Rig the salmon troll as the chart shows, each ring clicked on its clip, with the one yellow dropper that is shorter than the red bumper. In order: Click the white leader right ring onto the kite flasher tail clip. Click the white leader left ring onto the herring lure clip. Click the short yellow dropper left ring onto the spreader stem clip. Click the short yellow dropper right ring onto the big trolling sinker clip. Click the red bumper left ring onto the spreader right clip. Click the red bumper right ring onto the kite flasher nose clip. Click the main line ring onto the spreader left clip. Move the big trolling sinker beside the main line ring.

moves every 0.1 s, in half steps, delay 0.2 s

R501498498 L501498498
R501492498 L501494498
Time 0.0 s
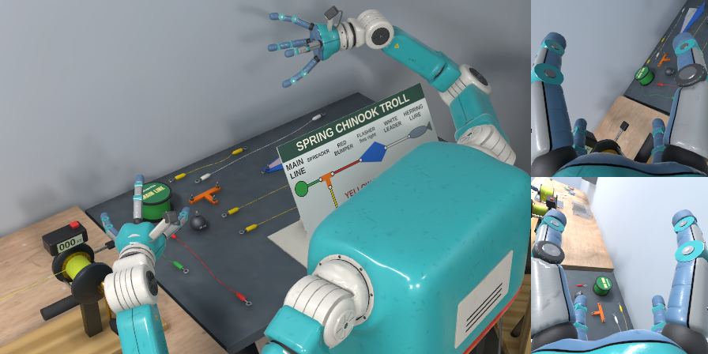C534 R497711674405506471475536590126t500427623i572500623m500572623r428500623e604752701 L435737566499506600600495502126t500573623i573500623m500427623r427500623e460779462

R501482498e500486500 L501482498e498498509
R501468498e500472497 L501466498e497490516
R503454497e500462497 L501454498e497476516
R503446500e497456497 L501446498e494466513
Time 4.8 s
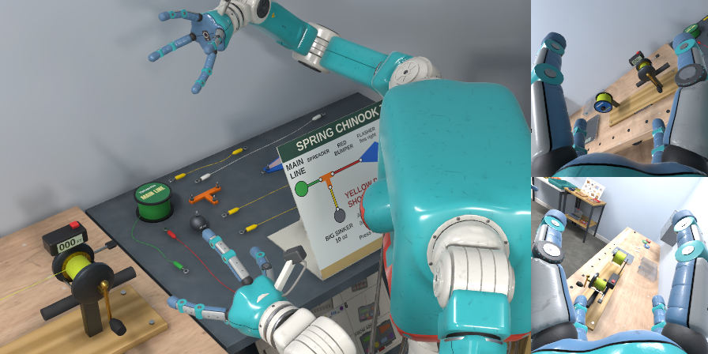C534 R452679610444506417424536554126t500427623i572500623m500572623r428500623e519721696 L473705486436507577576495564126t500573623i573500623m500427623r427500623e552754427

E475498
E443496
E409493
E385492
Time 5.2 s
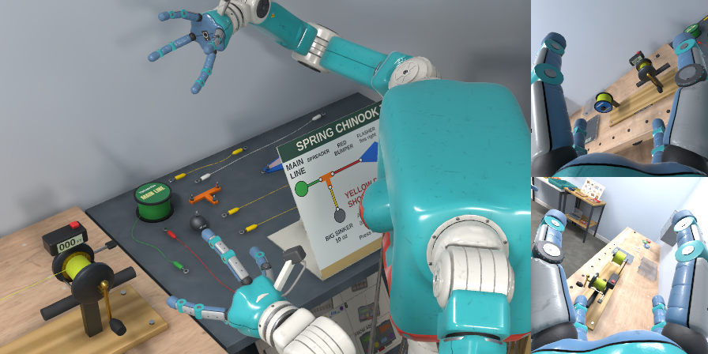C534 R452679610444506417424536554126t500427623i572500623m500572623r428500623e519721696 L472705486436507577576495564126t500573623i573500623m500427623r427500623e551754427

E376491
E385492
E411494
E446496
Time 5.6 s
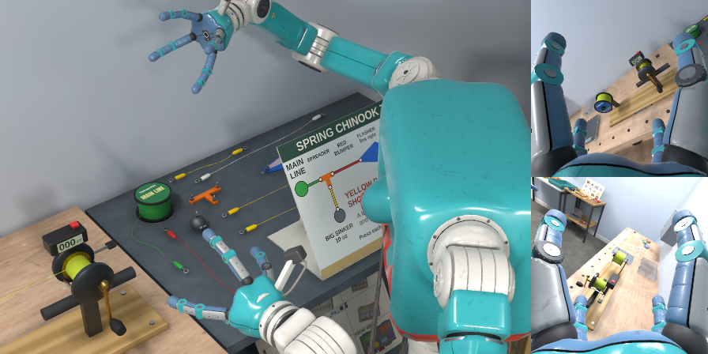C534 R452678610444506417424536554126t500427623i572500623m500572623r428500623e519721696 L473705486436507577576495564126t500573623i573500623m500427623r427500623e552754427

hold
hold
hold
hold
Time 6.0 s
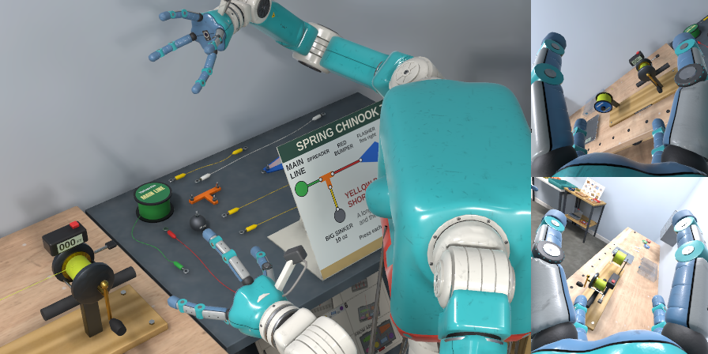C534 R453678610444506417424536554126t500427623i572500623m500572623r428500623e519721696 L473705486436507577576495564126t500573623i573500623m500427623r427500623e552754427

hold
hold
R509508516499500497500t500505500i495500500m500495500r505500500
R518520534499500494500t500512500i488500500m500488500r512500500
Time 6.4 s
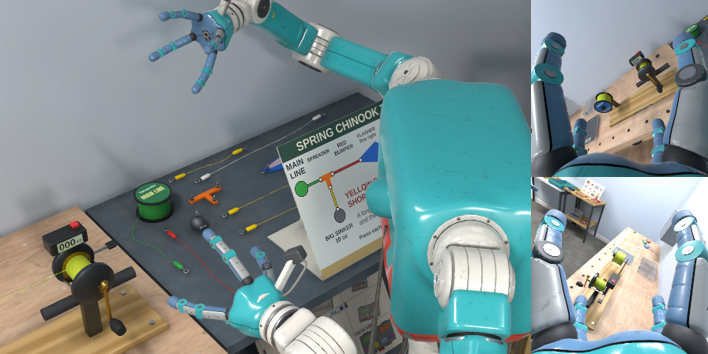C534 R453678610444506417424536554126t500427623i572500623m500572623r428500623e519721696 L473705486436507577576495564126t500573623i573500623m500427623r427500623e552754427

R527532552502504482500t500511500i489500500m500489500r511500500
R534542564505506467500t500509499i490500499m500490499r510500499
R539548575512512453500t500506499i490500499m500490499r510500499
R541552583522518442500t500505500i489500500m500489500r511500500
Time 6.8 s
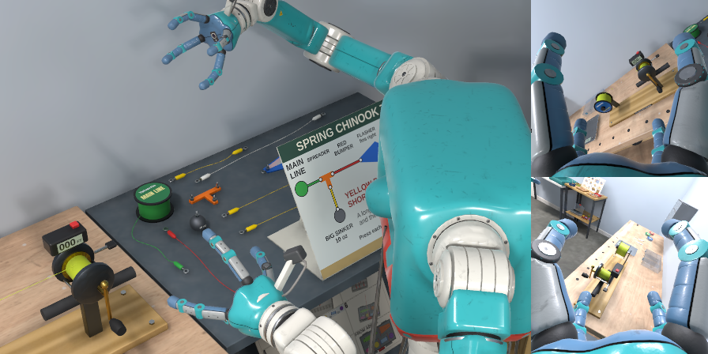C534 R456684618444513418429543556108t500439623i561500624m500561624r439500624e525723700 L473705486436507577576495564126t500573623i573500623m500427623r427500623e552754427

R542550581527524439500t500505500i488500500m500488500r512500500
R539546575529528440500t500507500i488500500m500488500r512500500
R536546572531534444500t500508500i488500500m500488500r512500500
R535544570532538449500t500509500i488500500m500488500r512500500
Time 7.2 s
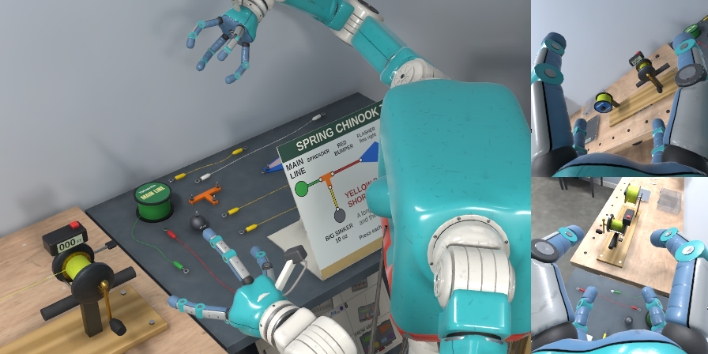C534 R465697635445548432459556572088t500446623i548500623m500548623r452500623e541712708 L473705486436506577576495564126t500573623i573500623m500427623r427500623e552754427

R533544568532544452500t500509500i488500500m500488500r512500500
R533544568532548456500t500509500i488500500m500488500r512500500
R533546568529554461500t500512500i488500500m500488500r512500500
R535548570528558466500t500512500i488500500m500488500r512500500
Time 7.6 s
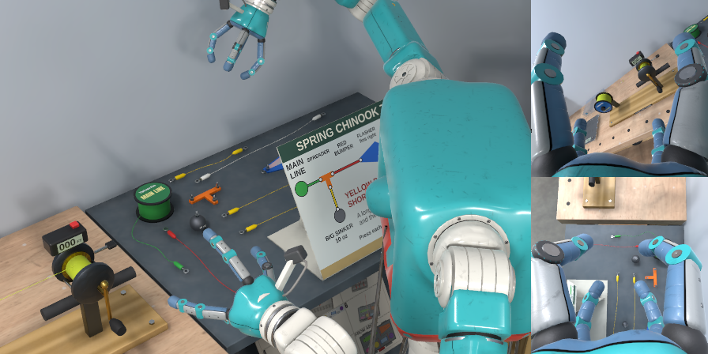C534 R472708651454580462504545589063t500457623i534500623m500534623r466500623e549698709 L473705486436506577576495564126t500573623i573500623m500427623r427500623e552754427

R537550573525562474500t500512500i495500500m500495500r505500500
R538554576522564479500t500512500i495500500m500495500r505500500
R542556581515568486500t500502499i495500498m500495498r505500498
R542558584509570494500t500509496i482500492m500482492r518500492
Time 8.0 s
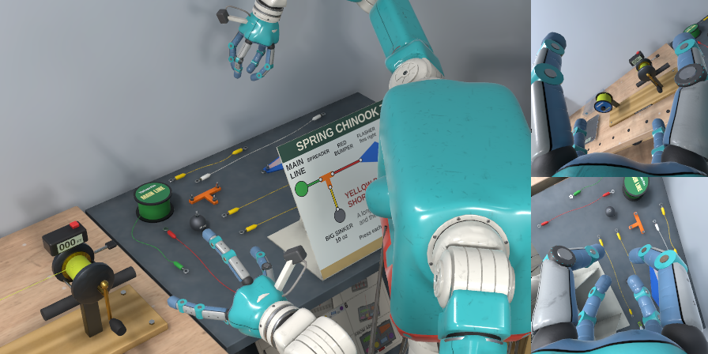C534 R479719667465594497551522583037t500472623i523500623m500523623r477500623e553693709 L473705486436507577576495564126t500573623i573500623m500427623r427500623e552754427

R543560587500572500500t500502499i497500499m500497499r503500499
R543560587494570506500t500510497i489500495m500489495r511500495
R542558588492570509500t500516493i482500489m500482489r518500489
R542560588491570510500t500499502i506500503m500506503r494500503e541460472
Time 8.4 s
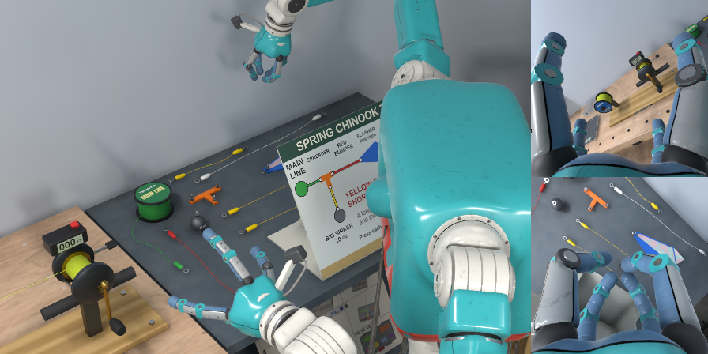C534 R488733686474595516587516546020t500479621i513500620m500513620r487500620e568682706 L473705486436506577576495564126t500573623i573500623m500427623r427500623e552754427

R543562590491572510500i513500506m500513506r487500506
R543560590491570510500t500492505
R545560591491570513500
R544562592493570514500i503500501r497500501
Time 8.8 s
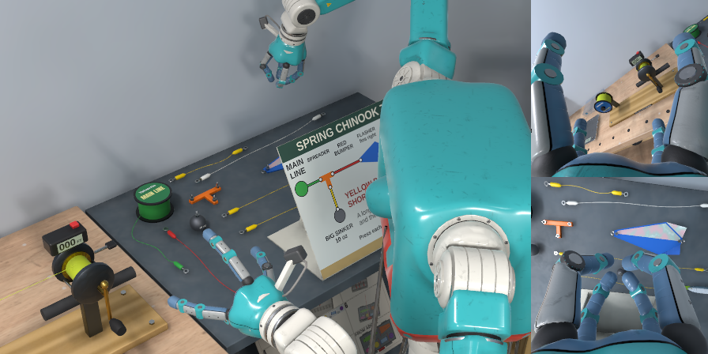C534 R497746706477595522597524495021t500481622i515500622m500516622r485500622e577672700 L473705486436507577576495564126t500573623i573500623m500427623r427500623e552754427

R544566592493570514500
R544568592493568514500
R545566593493566514500
R545566593495564514500
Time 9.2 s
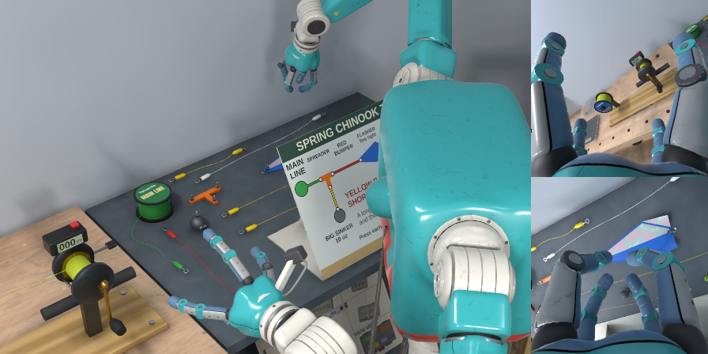C534 R507761726481594527578531446026t500480623i519500623m500520623r481500623e578671699 L473705486436506577576495564126t500573623i573500623m500427623r427500623e552754427

R545568593497562515500
R544570592495560514500
R544570592488556514500
R543570590478550514500
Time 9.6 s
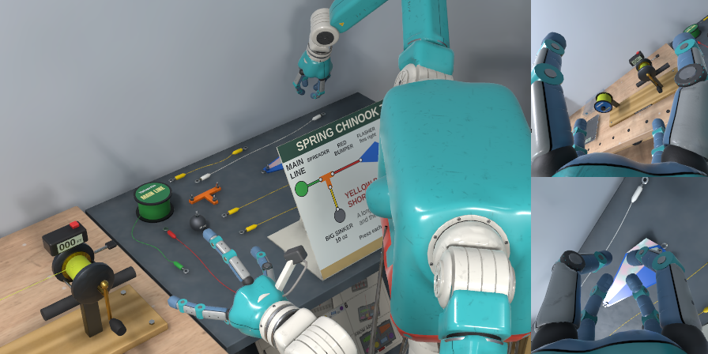C534 R516776746485594531541535416026t500480623i520500623m500520623r480500623e574677703 L473705486436507577576495564126t500573623i573500623m500427623r427500623e552754427

R538568576474540514500
R529564561473532511500
R516554537481524507500
R508544517491518503500
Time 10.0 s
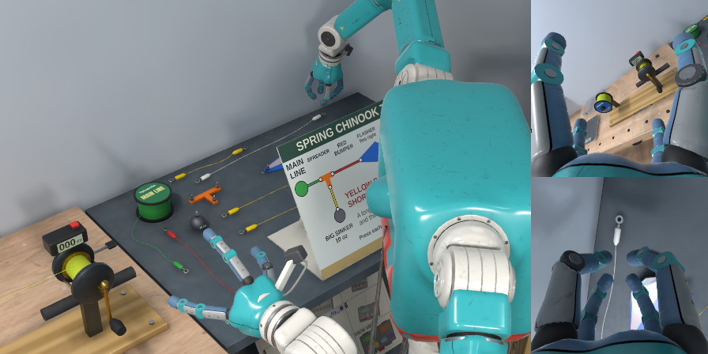C534 R525792763485597520507522403026t500480623i520500623m500520623r480500623e569690709 L473705486436507577576495564126t500573623i573500623m500427623r427500623e552754427

R502524504499510502500
R502506501
hold
hold
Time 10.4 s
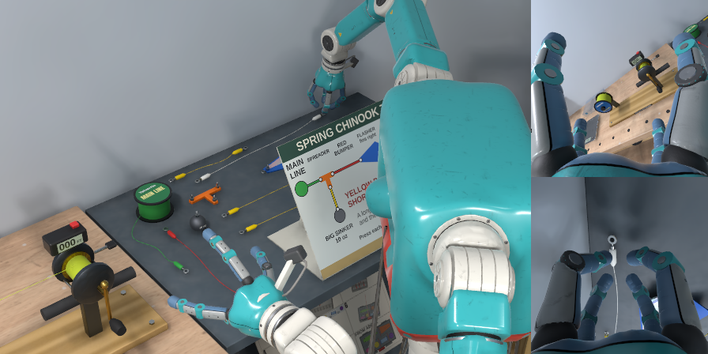C534 R526800767485598516496515401026t500480623i520500623m500520623r480500623e565701712 L473705486436507577576495564126t500573623i573500623m500427623r427500623e552754427

hold
hold
R500496500
hold
R500496500
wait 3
R491508503
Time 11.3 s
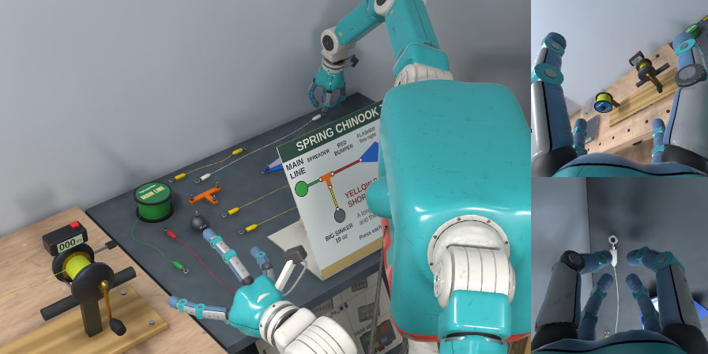C534 R526799767485598516496516401026t500480623i520500623m500520623r480500623e565701712 L473705486436507577576495564126t500573623i573500623m500427623r427500623e552754427

R482520505
R481528507
R486528507
R492524504500500500500
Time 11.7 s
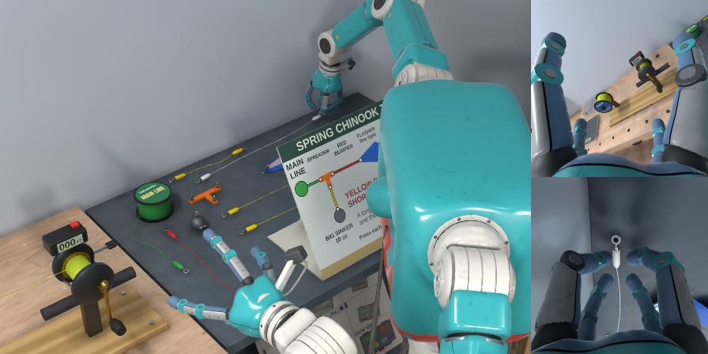C534 R523802768485598516496516401026t500480623i520500623m500520623r480500623e564704712 L473705486436507577576495564126t500573623i573500623m500427623r427500623e552754427

R495520504
R498516503
R499512502
hold
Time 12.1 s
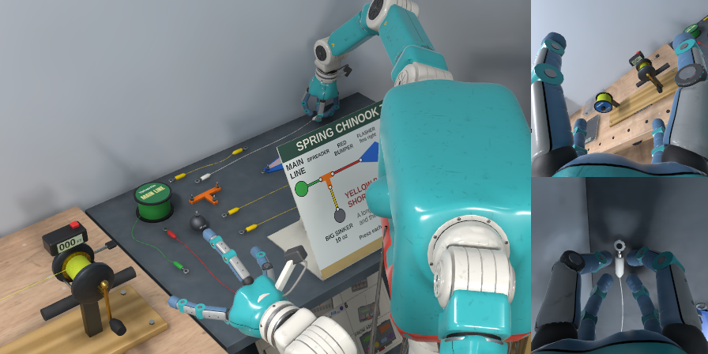C534 R522808769485598516496515401026t500480623i520500623m500520623r480500623e561710713 L473705486436507577576495564126t500573623i573500623m500427623r427500623e552754427

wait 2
Rt500505500i496500501m500496501r504500500
hold
Rt500505500i496500500m500496500r505500500
Rt500505500i495500500m500495500r505500500
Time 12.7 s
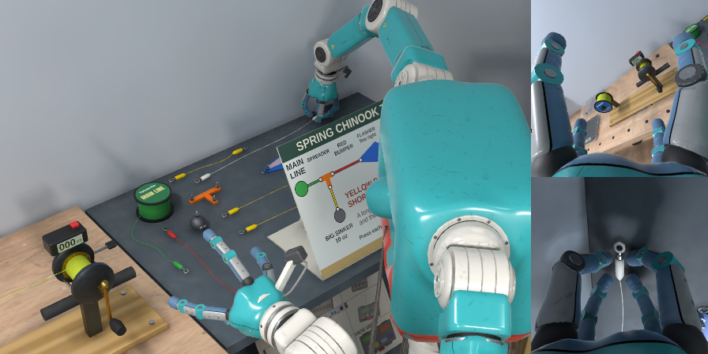C534 R522809769485598516496515401024t500481623i519500623m500519623r481500623e561711713 L473705486436506577576495564126t500573623i573500623m500427623r427500623e552754427

Rt500505500i495500500m500495500r505500500
Rt500502500i496500500r505500500
Rt500505497i494500497m500494497r507500497
Rt500507496i492500495m500492495r509500495
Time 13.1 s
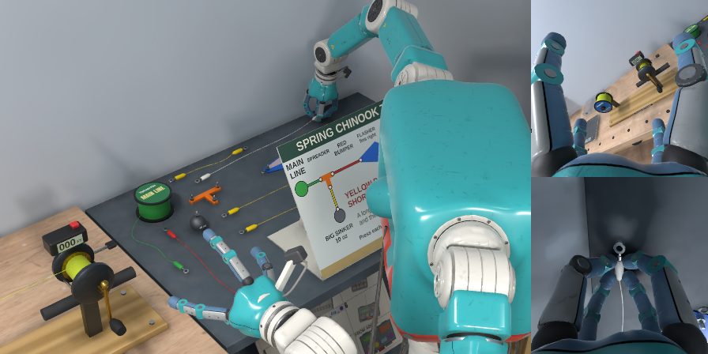C534 R522809769485598516496515401013t500487624i513500623m500513623r486500623e561711713 L473705486436506577576495564126t500573623i573500623m500427623r427500623e552754427

Rr508500495
Rr507500496
Ri493500497m500493497
hold
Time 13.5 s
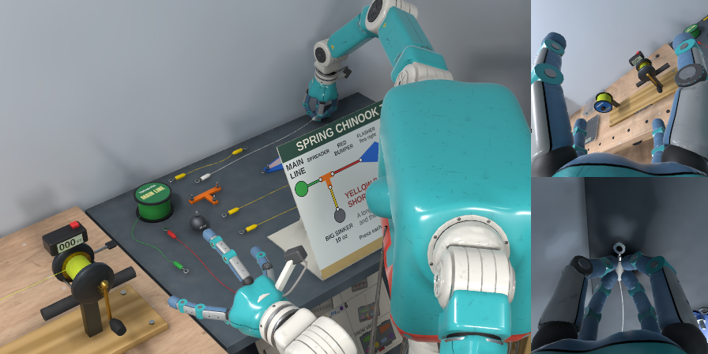C534 R522809769485598516496516401010t500489623i512500622m500512622r488500623e561711713 L473705486436506577576495564126t500573623i573500623m500427623r427500623e552754427

hold
R500486500
R500470500
R500450500504504501500i492500496m500492496
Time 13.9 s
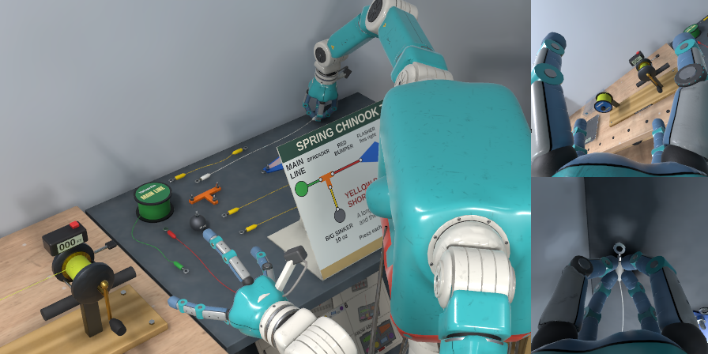C534 R522809769485598516496515401010t500489623i512500622m500512622r488500623e561711713 L473705486436506577576495564126t500573623i573500623m500427623r427500623e552754427

R501436496508506498500t500506497i491500495m500491495r509500496
R502422487517510500500t500507496i489500494m500490494r510500494
R502416472523514501500t500508496i488500494m500488494r511500494
R500428447519514503500t500509495i487500493m501487493r512500493
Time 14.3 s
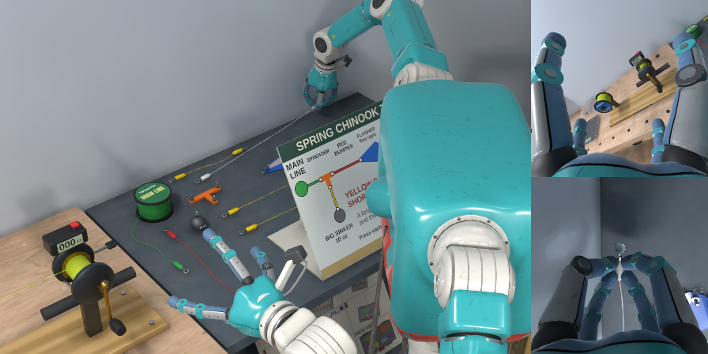C534 R521798768486597521493520402010t500489623i512500622m500512622r488500623e563703712 L473705486436507577576495564126t500573623i573500623m500427623r427500623e552754427

R498450421509514504500t500510495i486500492m501486492r514500492
R498476407501516506500i484500491m501485491r515500492
R497496401493516507500t500511494i483500490m501483490r516500491
R497520408483516503500i482500489m501482489r517500490
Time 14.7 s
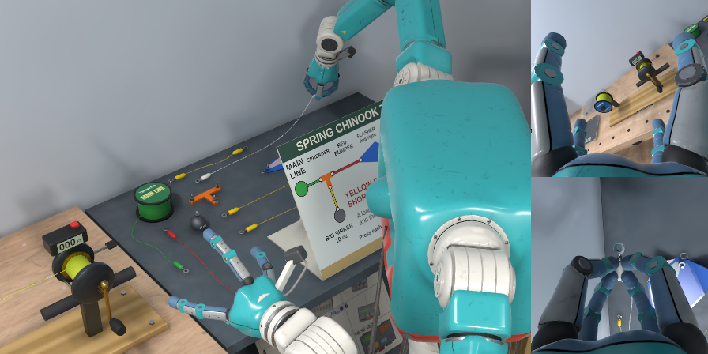C534 R521785756487593533482531406009t500490622i512500622m500512622r488500622e571686708 L473705486436506577576495564126t500573623i573500623m500427623r427500623e552754427

R497542423478514500500t500512493i481500488m501481488r518500489
R498560450478512497500t500513493i480500487m501480487r519500488
R500566478482510495500t500513492i479500486m501478486r521500487
R502558494489506495500t500514492i477500485m501477485r522500486
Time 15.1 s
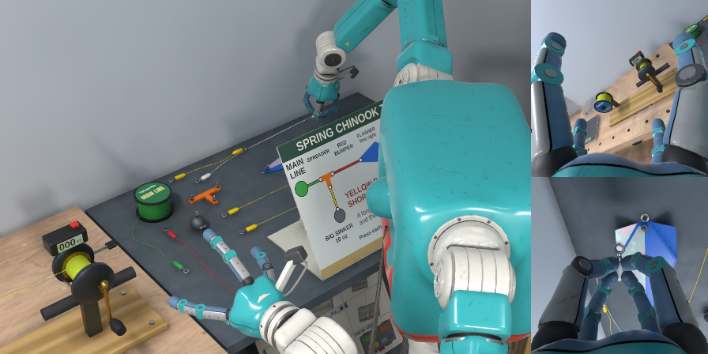C534 R520791737488596524472519406008t500490622i511500622m500512622r489500622e572683706 L473705486436506577576495564126t500573623i573500623m500427623r427500623e552754427

R501542498494504498500t500515491i476500484m501476484r523500485
R500522500t500515490i475500482m501475482r524500483
Rt500516489i474501481m501474481r525501482
Rt500518488r526500481
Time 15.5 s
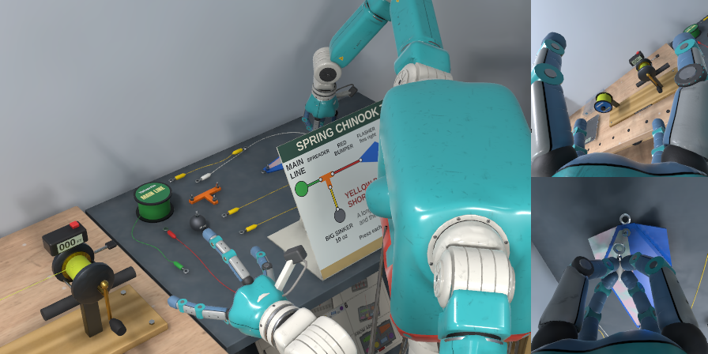C534 R521802735491598516468513406008t500490622i511500622m500512622r489500622e568692710 L473705486436507577576495564126t500573623i573500623m500427623r427500623e552754427

Rt500516489i476500483m500476483r524500483
hold
R506500502
R512504501
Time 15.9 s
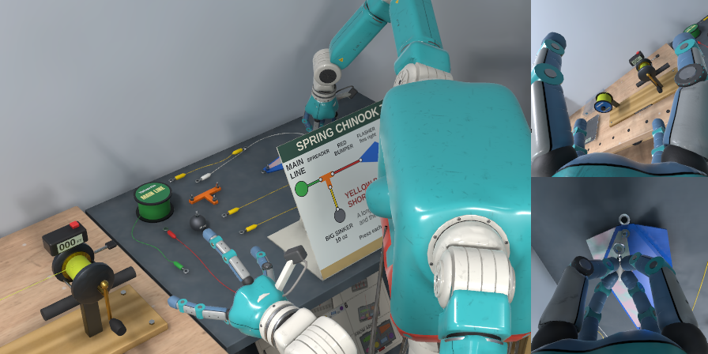C534 R520802735491598517468513406008t500490622i511500622m500512622r489500622e567693710 L473705486436507577576495564126t500573623i573500623m500427623r427500623e552754427

R512506501502500501500
R509508501
R504510501
R503510499
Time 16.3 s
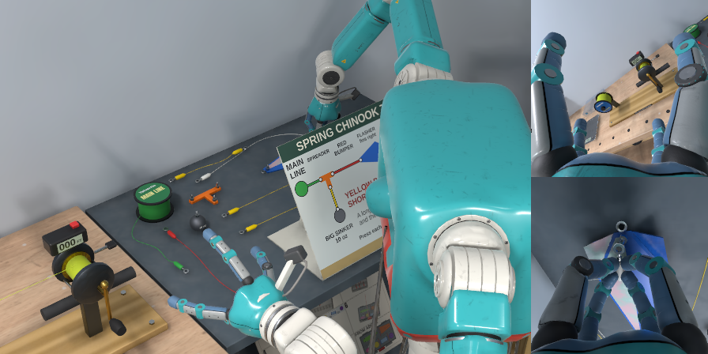C534 R522804736491598517468514406008t500490622i511500622m500512622r489500622e568693710 L473705486436507577576495564126t500573623i573500623m500427623r427500623e552754427

R500510500
R500512500
R500508500
hold
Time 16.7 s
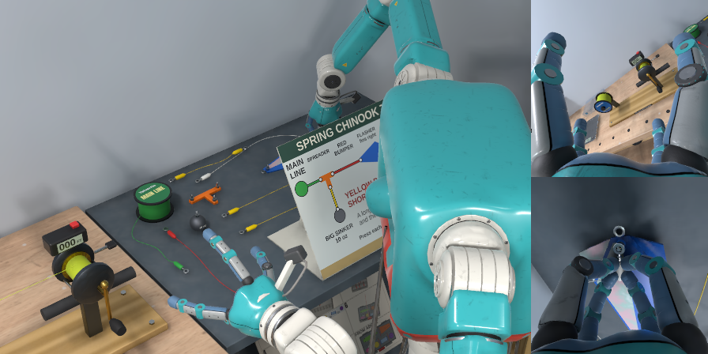C534 R523806736491598517468513406008t500490622i511500622m500512622r489500622e567694710 L473705486436507577576495564126t500573623i573500623m500427623r427500623e552754427

Rt500517489i475500482m500475482r525500482
hold
Rt500520486i471500477m500471477r529500477
R503504499498500506500t500525481i465500469m500465469r535500469
R503508499494500513500t500526480i464500467m500464467r536500467
R504512498490500515500
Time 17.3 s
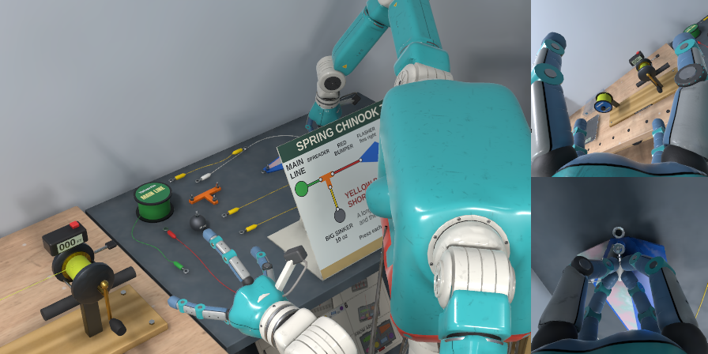C534 R523807736490598517468513406008t500490622i511500622m500512622r489500622e567695711 L473705486436506577576495564126t500573623i573500623m500427623r427500623e552754427

R504516501489500517500
R503518499490500515500
R503520499493500514500
R503520499495500511500
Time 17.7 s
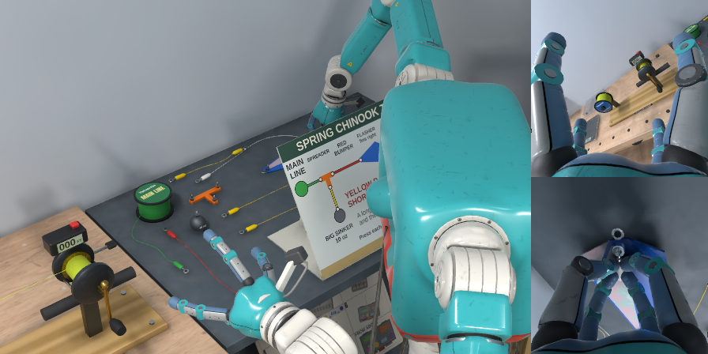C534 R523808736479597512467505406007t500491621i510500622m500512623r489500622e568694710 L473705486436506577576495564126t500573623i573500623m500427623r427500623e552754427

R503520499496500507500
hold
R501520498
R501518496498500496500
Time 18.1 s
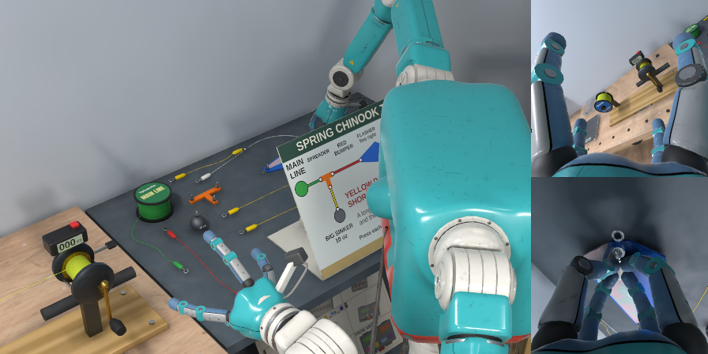C534 R523808736473596510467501406007t500492621i510500621m500512623r490500622e568694710 L473705485436506577576495564126t500573623i573500623m500427623r427500623e552754427

R499514494501500488500
R498508496506502485500
R498498496506502485500
R498488496505500489500
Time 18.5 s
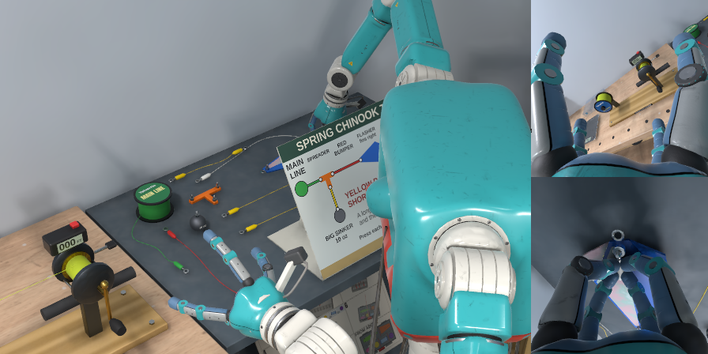C534 R523808736479597512467504406007t500491621i510500622m500512623r490500622e568694710 L473705486436506577576495564126t500573623i573500623m500427623r427500623e552754427

R498488499
R498492499501500498500
R500496500
hold
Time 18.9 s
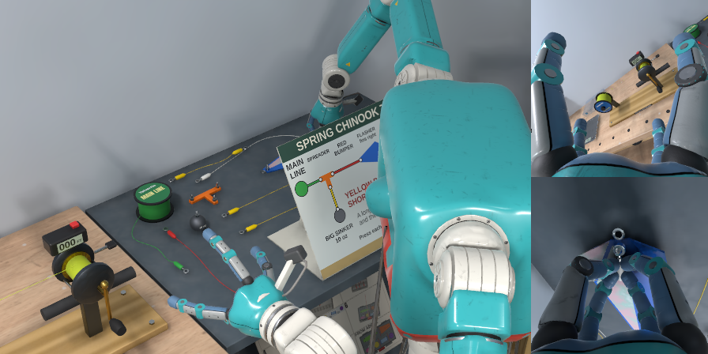C534 R523806736485598515467509406007t500491621i511500622m500512623r490500622e568694710 L473705486436506577576495564126t500573623i573500623m500427623r427500623e552754427

Rt500524482i466500470m500465469r533500470
R500500500t500518488i473500479m500471478r527500479
R500506500t500515491i477500484m500476483r523500484
Rt500510494i483500489m500482488r517500489
Rt500499499i496500496m500495496r503500496
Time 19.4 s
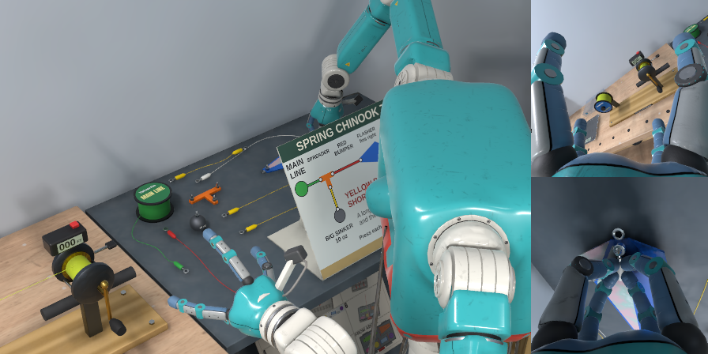C534 R523807736486598515467510406008t500491621i511500622m500512623r490500622e567694710 L473705486436507577576495564126t500573623i573500623m500427623r427500623e552754427

Rt500491501i507500500m500506500r492500500
Rt500489502i509500501m500508501r490500501
Rt500490502i510500502m500509501r490500502
Rt500495501i506500501m500505501r495500501
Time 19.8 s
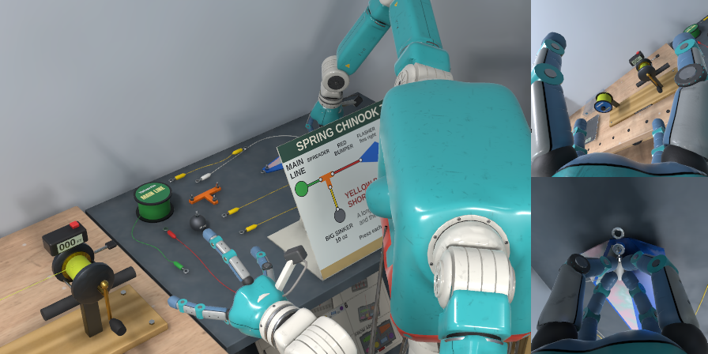C534 R523807736486598515467510406015t500486622i514500621m500514622r486500622e567695710 L473705486436507577576495564126t500573623i573500623m500427623r427500623e552754427

Rt500499500i502500500r499500500
R502496501t500501500
R502478501499500497500
R501456498i499500500m500499500
R501430496497500493500
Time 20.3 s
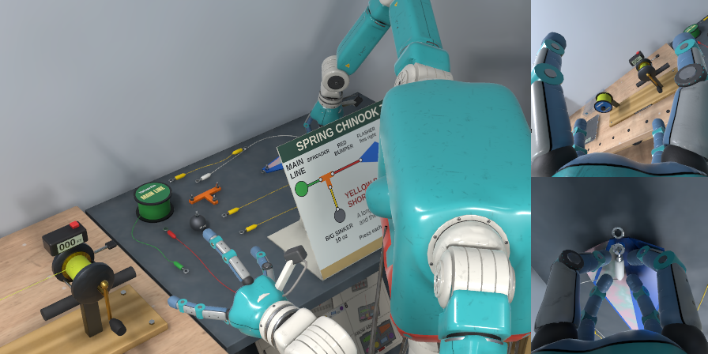C534 R523807736486598515467510406028t500479623i520500623m500520623r480500623e567695710 L473705486436507577576495564126t500573623i573500623m500427623r427500623e552754427

R502412494493500488500
R502416494482502483500e521468487
R502432494475502480500e512490496
R499458494479500488500
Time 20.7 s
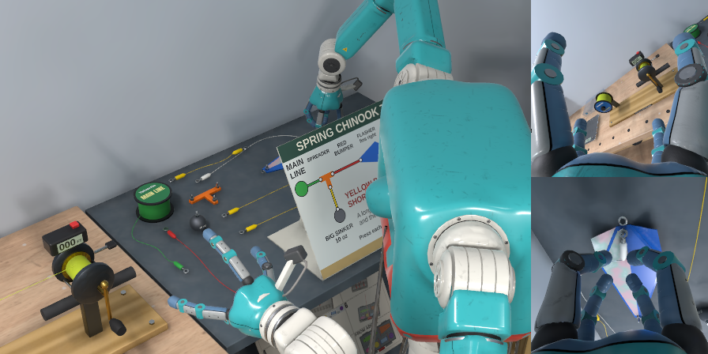C534 R523794735491599513467509406027t500480623i520500623m500520623r480500623e571686708 L473705486436506577576495564126t500573623i573500623m500427623r427500623e552754427

hold
R500496500498500499500
hold
hold
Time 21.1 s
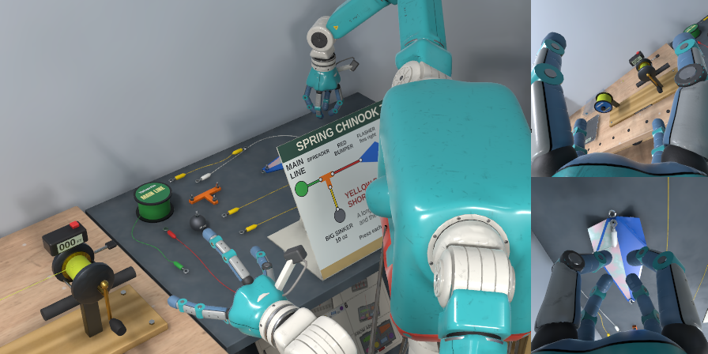C534 R523785734500600500467500405026t500480623i520500623m500520623r480500623e572684707 L473705486436507577576495564126t500573623i573500623m500427623r427500623e552754427

hold
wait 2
R496500495498502503500
R483504489496506507500
R472506481491510510500
